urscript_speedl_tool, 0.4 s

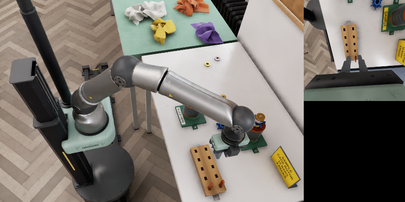R 247 798 381, 0 100 0, 98 0 21, 22. Base. Camera 976, 0 79 61, 100 0 0

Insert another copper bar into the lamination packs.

speedl(in_tool([-0.138, -0.001, 0.155, 0.00, 0.00, 0.00]), a=5)
rq_move(204)
set_base([0.000, 0.000, 0.000])
